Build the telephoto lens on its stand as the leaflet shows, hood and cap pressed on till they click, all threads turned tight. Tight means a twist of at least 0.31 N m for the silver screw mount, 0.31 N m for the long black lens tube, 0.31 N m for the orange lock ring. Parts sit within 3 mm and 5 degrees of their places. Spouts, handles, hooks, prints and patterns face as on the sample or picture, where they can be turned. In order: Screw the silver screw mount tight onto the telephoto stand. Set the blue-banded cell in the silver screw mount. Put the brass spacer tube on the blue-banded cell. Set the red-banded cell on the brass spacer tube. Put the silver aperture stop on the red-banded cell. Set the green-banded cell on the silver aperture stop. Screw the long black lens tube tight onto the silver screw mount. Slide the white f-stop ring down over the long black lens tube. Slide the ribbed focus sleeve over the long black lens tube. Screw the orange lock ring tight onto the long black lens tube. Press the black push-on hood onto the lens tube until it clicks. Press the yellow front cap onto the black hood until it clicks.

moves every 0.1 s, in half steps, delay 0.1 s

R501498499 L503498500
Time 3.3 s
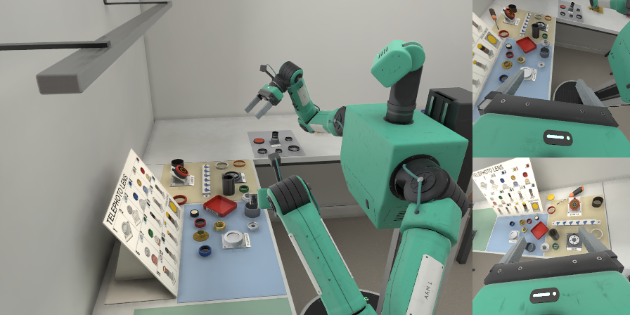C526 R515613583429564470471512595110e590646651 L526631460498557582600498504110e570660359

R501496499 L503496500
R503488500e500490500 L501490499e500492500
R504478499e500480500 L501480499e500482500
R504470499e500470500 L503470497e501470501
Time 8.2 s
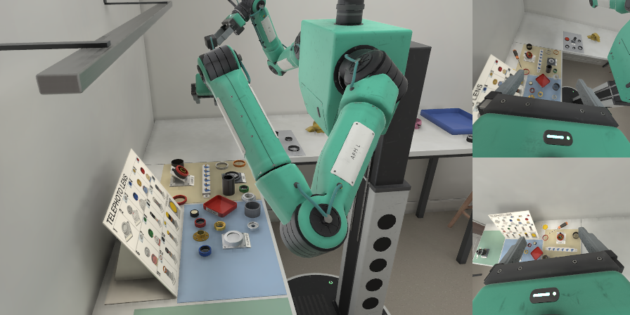C526 R481551610429564470472512595110e556584677 L491569487499557582600498503110e536598385

hold
hold
hold
hold
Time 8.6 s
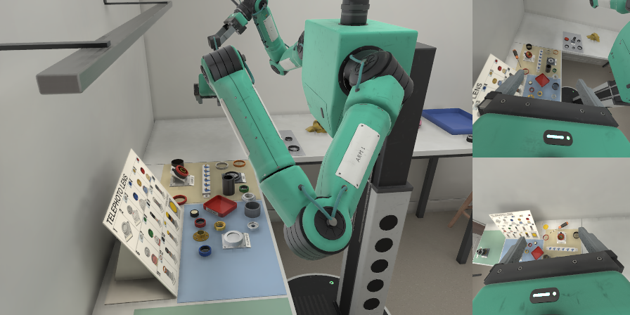C526 R482550608429564471472512595110e557584677 L492569486498557582600498503110e536598385

hold
hold
hold
R502508493501494499500
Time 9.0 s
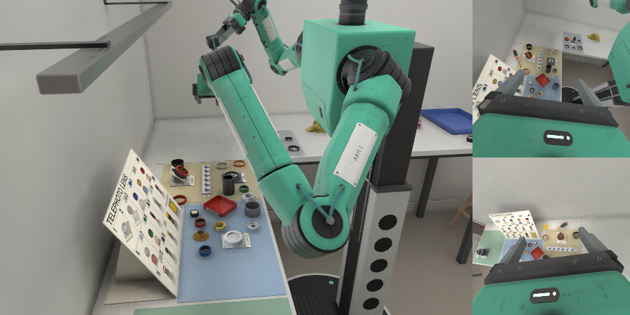C526 R482550608429564471472512595110e557584677 L492569486498557582600498503110e536598385

R501522486502488496500
R501538472505480493500
R503550462506472492500
R503560456506468489500
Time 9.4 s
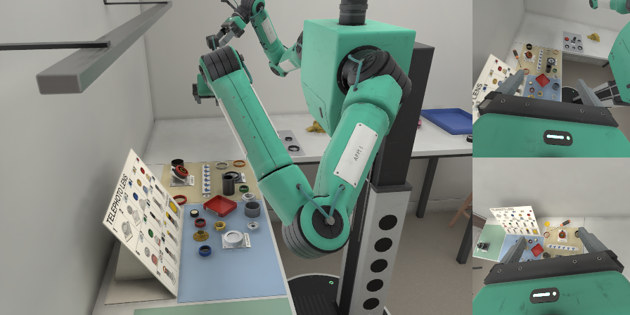C526 R482557604435567465462511592110e557586676 L492569486498557582600498503110e535598385

R502564455506464489500
R502564455508464490500
R503564456510464491500
R508564458510464491500
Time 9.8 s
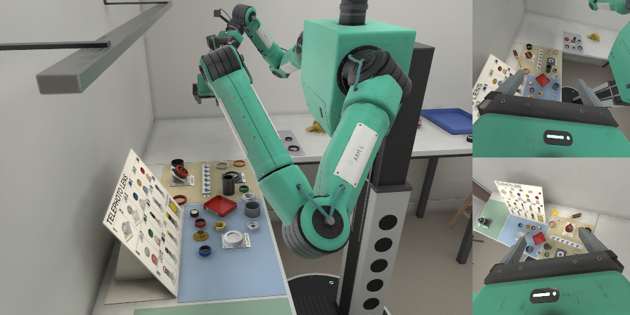C526 R481571595451574454440510580110e557586676 L492569486498557582600498503110e536598385

R510564458512464492500
R512566459510464493500
R513566461510464493500
R517566463512464495500
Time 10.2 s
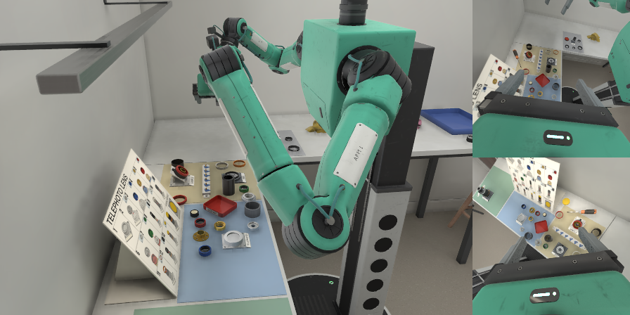C526 R482583588467580450424508564110e555583677 L492569486498557582600498503110e536598385

R519566464513464496500
R523566466513464496500
R525566469513464496467
R527564470513464496500
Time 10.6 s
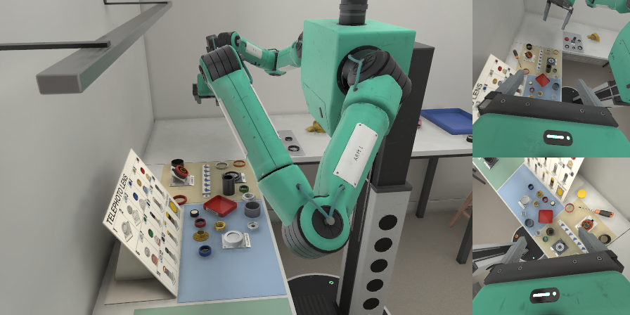C526 R486598580483585451410507543110e549586674 L492569486498557582600498503110e535598385

R528564472514464498500
R530566473513464499500
R531566475514464501500
R531566475514464501500
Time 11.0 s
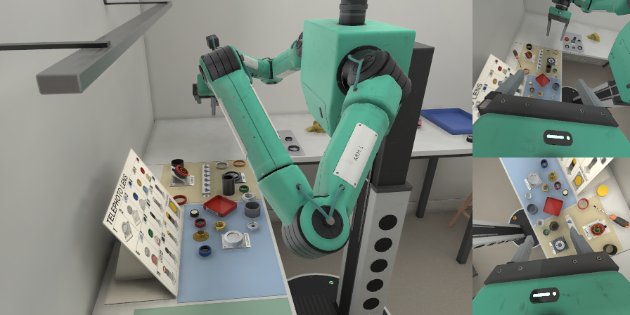C526 R492614573499591458401506515077e542596667 L492569486498557582600498503110e536598385

R530564473513464502500
R530564473513464502500
R528564474514464503500
R527564476513464505500
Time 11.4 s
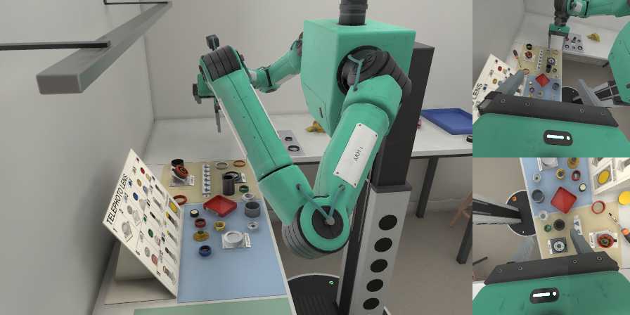C526 R497627568507594466400504492077e539603663 L492569486498557582600498503110e536598385

R527564476513464505500
R525564474512464508500
R525564474512464508500
R525562474511464506500
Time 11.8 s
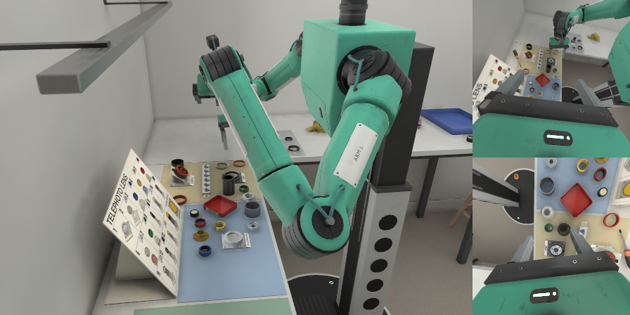C526 R502643562511597480407502463077e535611654 L492569486498557582600498503110e536598385

R525562474510464508500
R524564476509464510500
R524564476509464510500
R524564476509464510500e497532464
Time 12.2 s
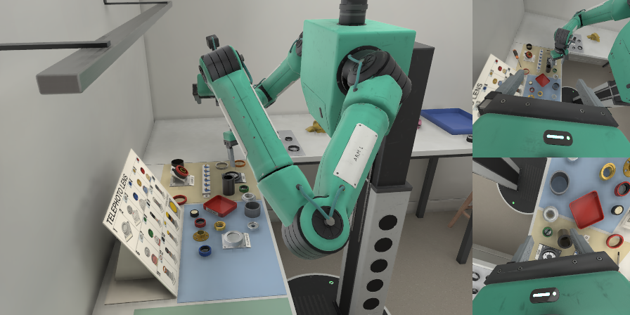C526 R506655558510599489418501442077e534616649 L492569486498557582600498503110e536598385

R522562474509464510500
R522560474507466510500
R519554477507468510500
R516542482504476507500
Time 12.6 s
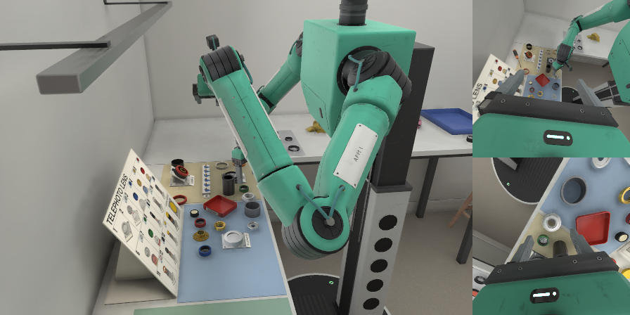C526 R511668552504600497436501423077e533622642 L492569486498557582600498503110e535598385

R509526489503484506500
R506512495
hold
hold
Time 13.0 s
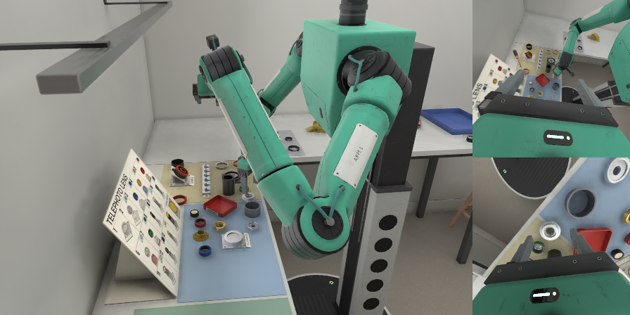C526 R513675549500600500447500415077e533624639 L492569486498557582600498503110e535598385

hold
hold
hold
R503498503
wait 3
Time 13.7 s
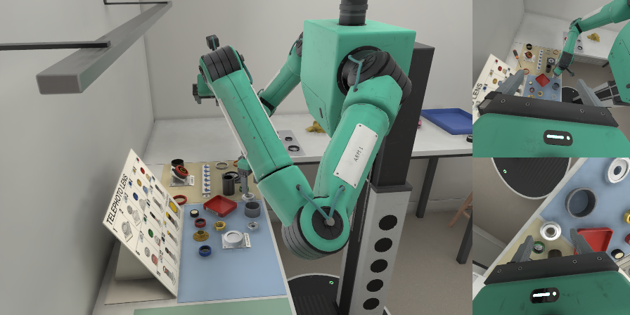C526 R513675550500600500446500416077e533624640 L492569486498557582600498503110e535598385

R500508503
R497518508
R497534511
R495546510
R498546507499500501500
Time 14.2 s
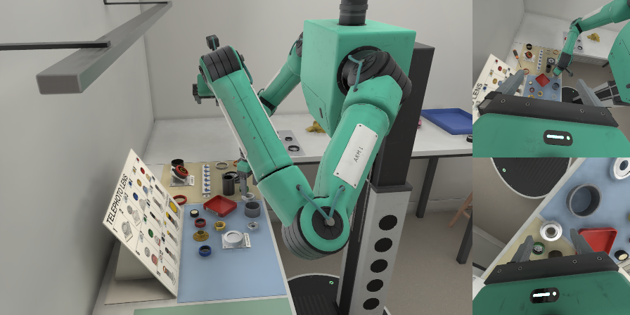C526 R512679551500600500447501415077e534624641 L492569486498557582600498503110e535598385

R498536504
R501524501
R501514499
R501506499
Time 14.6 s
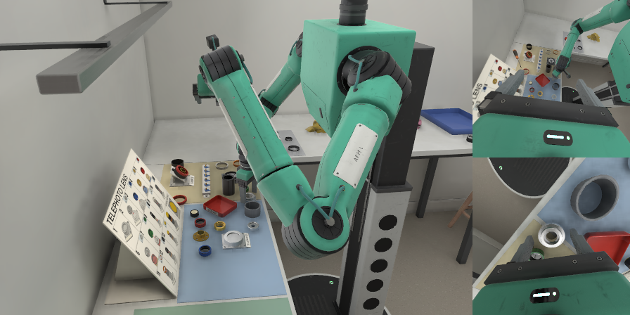C526 R511688552500600500447500415077e536625641 L492569486498557582600498503110e535598385

hold
hold
R501498501500500500468
hold
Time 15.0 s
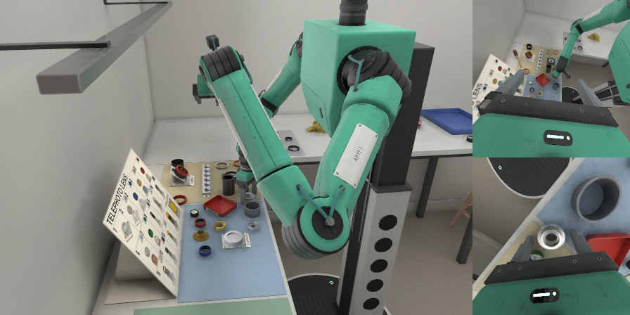C526 R511688552500600500447500415077e536625641 L492569486498557582600498503110e535598385

hold
hold
hold
hold
R503488500500496500500
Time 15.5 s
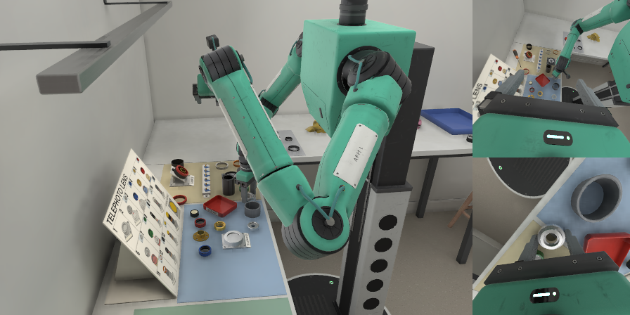C526 R511688552500600500447500415056e536625641 L492569486498557582600498503110e535598385

R503474500500490500500
R500452497500480500500
R498434491500472500500e472486496
R486430470500466500500
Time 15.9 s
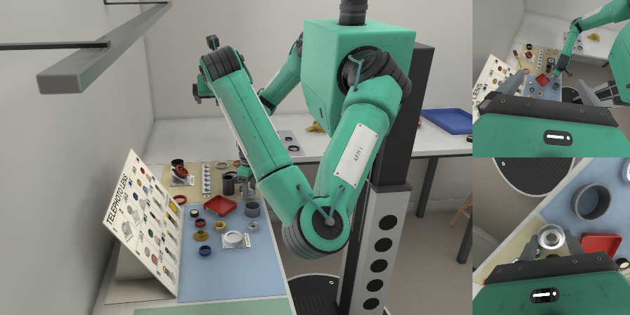C526 R511681551500600500456500410056e534623641 L492569486498557582600498503110e535598385

R477440445500462500500
R468460426500462500500
R464480416500462500500
R463492412499460501500
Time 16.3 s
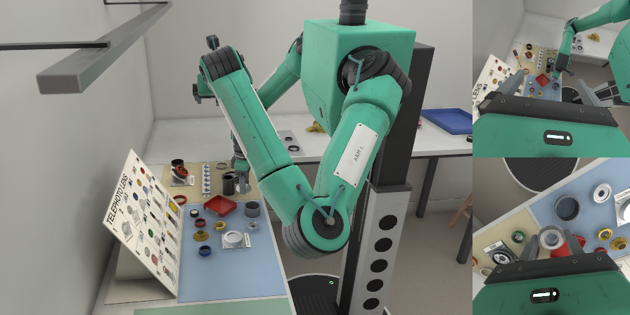C526 R504671537500600500485500401056e519623628 L492569486498557582600498503110e535598385

R463498412499460501500e449504414
R463502415499462501500
R464502413499462501500
R463502415499462501500
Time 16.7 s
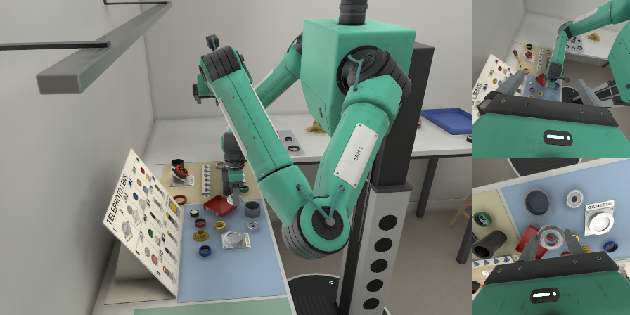C526 R497671520500600500510500401056e511623614 L492569486498557582600498503110e536598385

R463506415500462500500
R465512421500464500500e470490419
R471516429499466501500
R481518452499474501500
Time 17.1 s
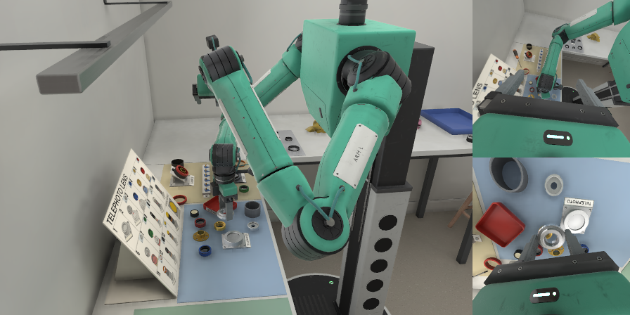C526 R489673502500600500537500407056e502620596 L492569485498557582600498503110e536598385

R490518474499484501500
R496512493499492501500
hold
hold
